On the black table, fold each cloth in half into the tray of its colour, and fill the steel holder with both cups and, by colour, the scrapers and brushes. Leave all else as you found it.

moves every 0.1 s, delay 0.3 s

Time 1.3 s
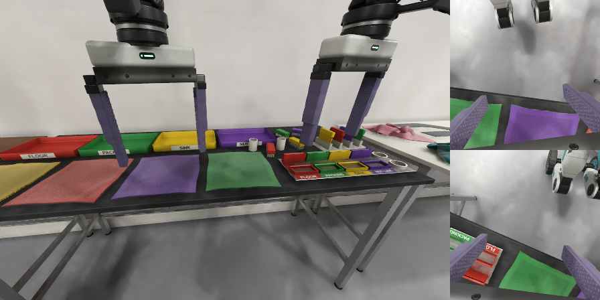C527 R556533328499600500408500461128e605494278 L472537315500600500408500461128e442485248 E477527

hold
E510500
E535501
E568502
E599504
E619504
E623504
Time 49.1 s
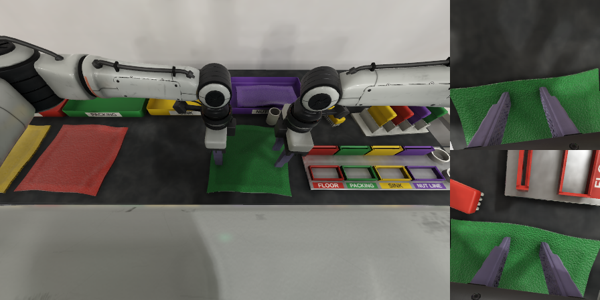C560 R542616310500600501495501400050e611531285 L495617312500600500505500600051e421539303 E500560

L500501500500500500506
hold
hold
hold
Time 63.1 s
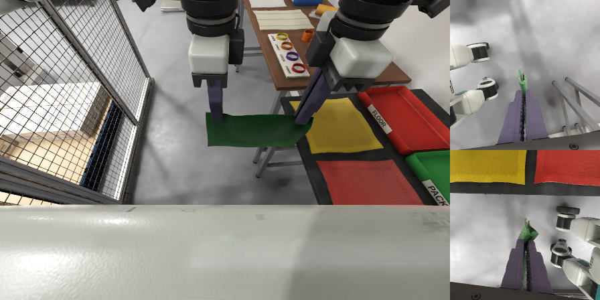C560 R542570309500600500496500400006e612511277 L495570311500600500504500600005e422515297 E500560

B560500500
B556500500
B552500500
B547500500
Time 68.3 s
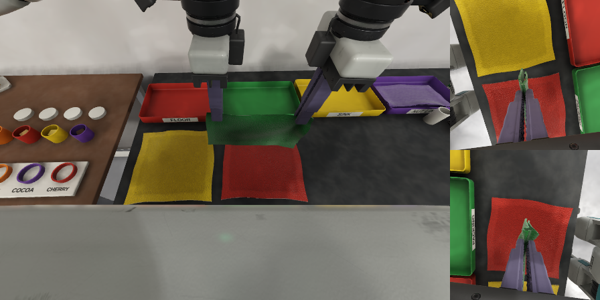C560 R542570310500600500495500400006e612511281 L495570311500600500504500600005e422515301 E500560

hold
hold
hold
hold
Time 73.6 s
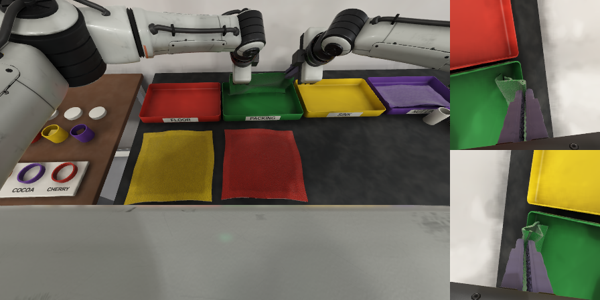C560 R558592382499577564502564423006e611528286 L510592381499576564499436576004e445528305 E500560

R501511486497500500500 L500511486
R500511486497500500500 L500511487498500500500
R500512487497500500500 L500512487497499500500
R500512487497500500500 L500512487497499500500
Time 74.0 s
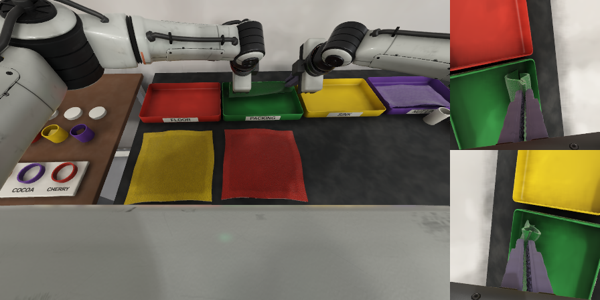C560 R558596376499579562502562421006e613530284 L511596375499579561499439579004e443529305 E500560

R501512488497500500500 L501512488497500500500
R500512488498500500500 L500513488497500500500
R500513488498500500500 L500513488497500500500
R501513488497500500500 L500513488497500500500
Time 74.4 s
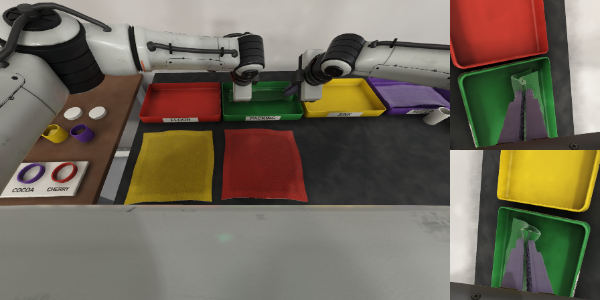C560 R558601370499581558502558419006e614531282 L511601369499581558498442581004e442531305 E500560

R501512488497500499500 L500512488497500500500
R500511489498500499500 L500511489e500501500
R500509491498500500500 L500509491498500500500
R500507494 L501506493
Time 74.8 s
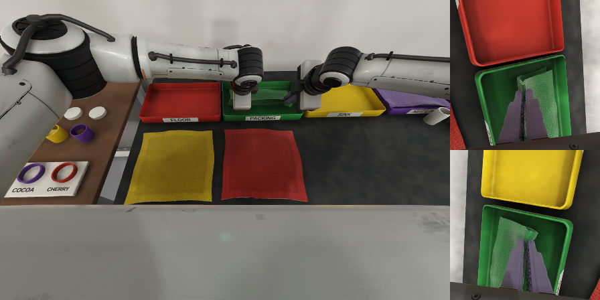C560 R558607365499583555502555417006e616533281 L511607364499584555498445584004e441534305 E500560

R500505496 L500505496
L499502498499500500500
R500500499
L500500500
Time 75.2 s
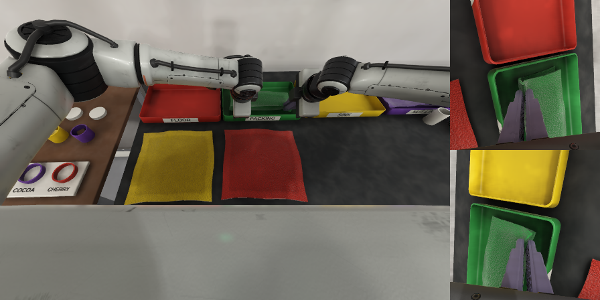C560 R558611361499585553502553415006e616535280 L511611360499585553498447585004e441535305 E500560

hold
hold
R500500500500500500516 L500500500500500500518
hold
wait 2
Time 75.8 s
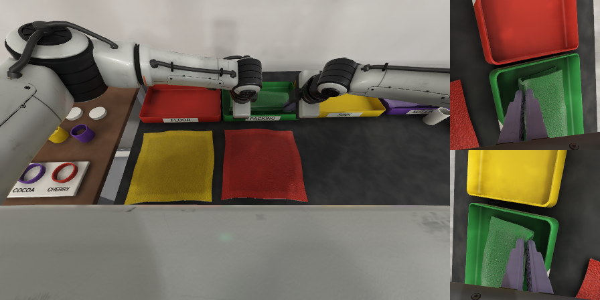C560 R558611361499585553502553415006e617535280 L511611360499585553498447585004e441535305 E500560

hold
hold
hold
hold
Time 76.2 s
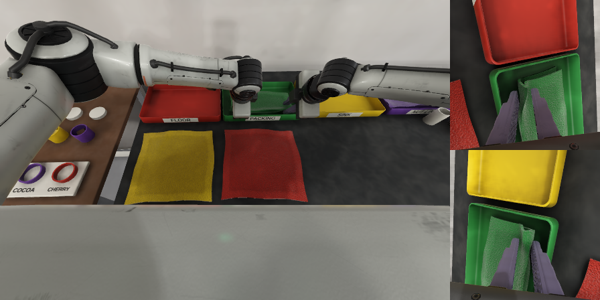C560 R558611361499585553502553415022e617535280 L511611360499585553498447585022e441535305 E500560

R500497499 L500498499
R500495498 L500495497
R500492495 L500492495
R500490493 L500489493
R501486491 L500486491
R500483489 L501483489
R499480488 L500480487
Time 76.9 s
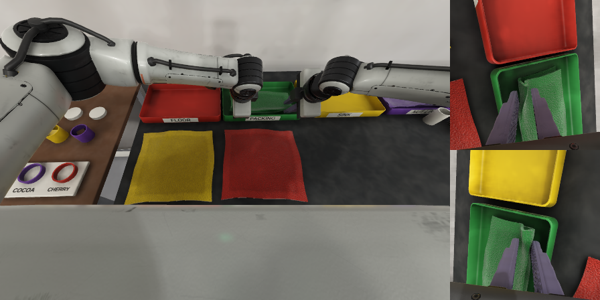C560 R558609360499585553502553415022e617534279 L511609359499585553498447585022e440534305 E500560

R499478485499500500500 L499478485
R499476481495500500500 L499476481495500500500
R498475477490500500500 L498475477491500500500
R496476474488500500500e498482500 L497476474489500500500e495484498
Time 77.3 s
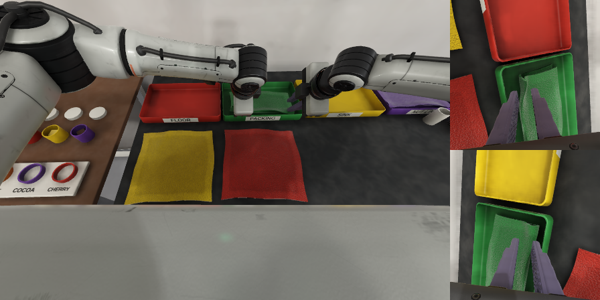C560 R558602355499585553502553416022e620531276 L511602354499585553498447585022e439530305 E500560

R496479471488501499500 L496480472488500500500e496486498
R496486467487501499500 L496486469487501500500
R495493464486501500500 L496493466486501501500
R495498463486501500500 L496498465487501501500
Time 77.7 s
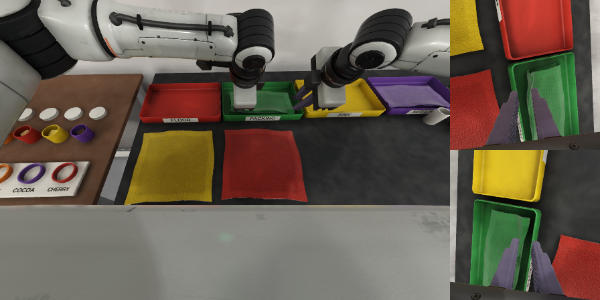C560 R557591345499590543502543410022e621525274 L510591344500590544498456590022e436524305 E500560

R496500462487502500500 L496501464487502500500
R496501464488502500500 L496501467488501500500
R496502468489502500500e501497499 L497502471489501500500
R497501473490501500500e500497500 L498502474490501500500
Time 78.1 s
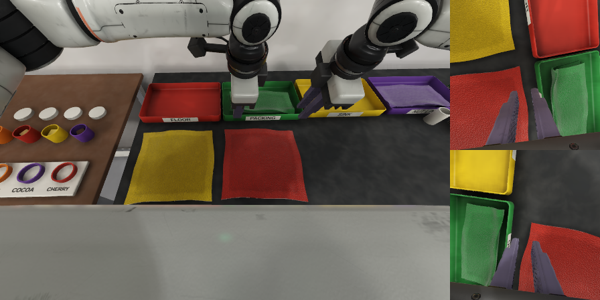C560 R556587330500597525501525403022e620522274 L508586330500597526500474597022e434522304 E500560

R497501477491501500500e501499500 L497501478492501500500
R498501481493501500500e500499500 L498500482494501501500
R499501484495501500500e499499500 L498500486494501501500
R499500489496500500500 L499501489
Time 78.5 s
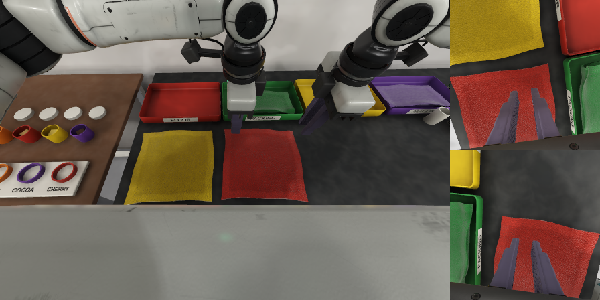C560 R554587316500600510498510400022e621521274 L507587317500600509502491600022e431524304 E500560

R499500492497500500500 L499501493497500500500
hold
hold
hold
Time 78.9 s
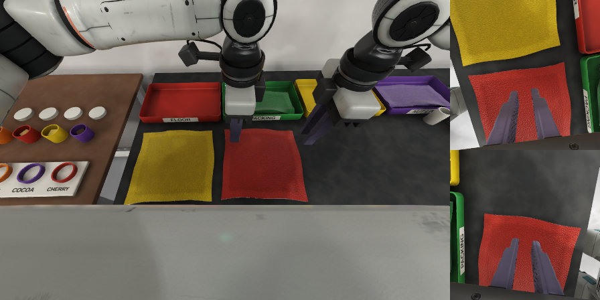C560 R553587309500600501497501400022e621520274 L506587310500600502503498600022e431525305 E500560

R500505499500500500528 L500505499500500500528
R500511498 L500511498
R500519497 L500519497e497505500
R499524497 L500524497e497508500
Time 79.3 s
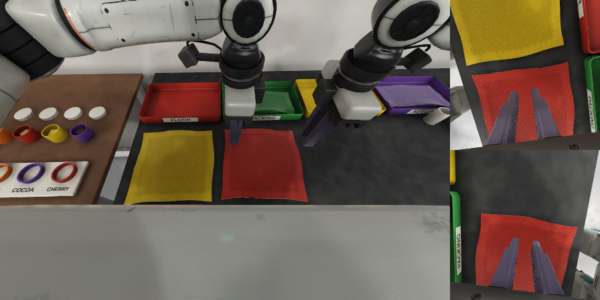C560 R553587308500600500497500400022e621521274 L506587309500600500503500600022e431525305 E500560

R500526497e502509500 L500526497
R500527496e501508501 L500526497
R500525497e499508502 L500525496
R500524498e499509502 L500524497
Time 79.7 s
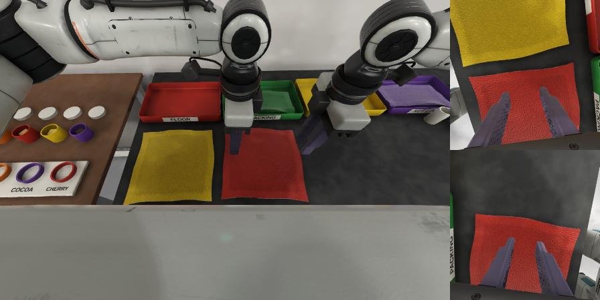C560 R553594307500600500497500400047e621523274 L506594308500600500503500600050e431527305 E500560

R500520499 L500521499
R500518499 L500519500
R500516500 L500516500
R500514500 L500513500
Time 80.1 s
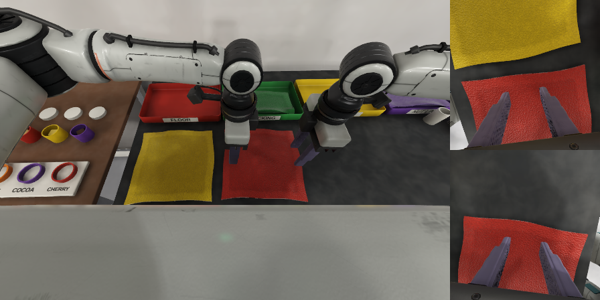C560 R553606305500600500497500400050e621528275 L506606307500600500503500600050e431533305 E500560

R500511500 L500510500
R500509500 L500509500
R500506501 L500507500
R500504500 L500504500
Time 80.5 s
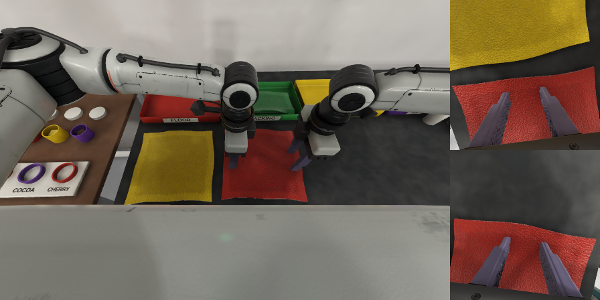C560 R553614305500600500497500400050e621531276 L506614307500600500503500600050e431537305 E500560

L500502500
hold
hold
R500502500500499500490 L500501500500500500490
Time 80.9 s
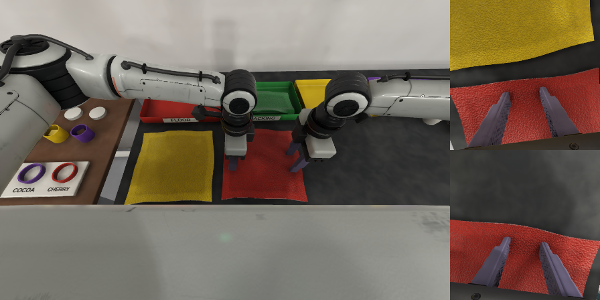C560 R553616305500600500497500400050e620533276 L506617307500600500503500600050e431539305 E500560

R500502500500499500490 L500501500500500500490
R500502500500500500490 L500501500500500500490
hold
R500502500499500500490
R500502500499500500490 L500501500500500500490
R500502499500500500490 L500501500500500500490
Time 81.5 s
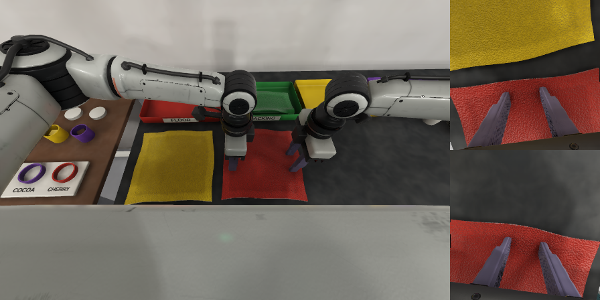C560 R553616305500600501497501400041e620533276 L506617307500600500503500600050e431539305 E500560

L500501500500500500490
L500501500500500500490
R500502500499500500490 L500501500500500500490
R500502500499500500490 L500501500500500500490
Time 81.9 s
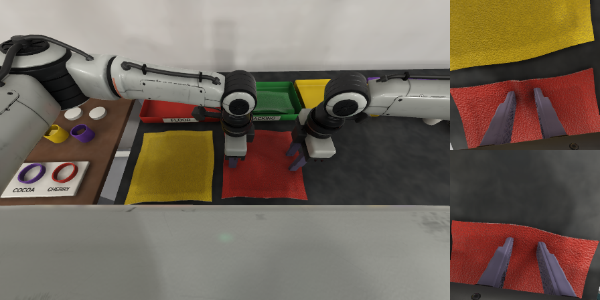C560 R553616305501600500497500400041e620533276 L506617307500600500503500600032e431539305 E500560

R500502499500500500490 L500501500499500500494
R500502499500500501490 L500501500499500500494
R500502499500500501490
hold
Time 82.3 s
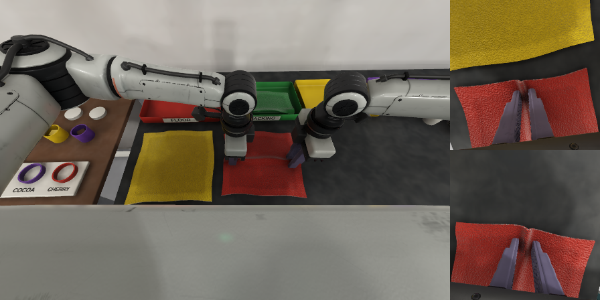C560 R553616305501600500497500400022e620533276 L506617307500600501503499600013e431539305 E500560

hold
R501502500499500500493
R501502500499500500493
R500502500500500499493
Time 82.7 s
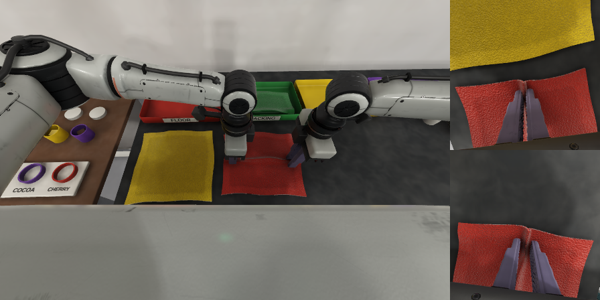C560 R553616305500600501497501400013e621533276 L506617307500600500503500600006e431539305 E500560

hold
R501502499500500500495
R501502499
hold
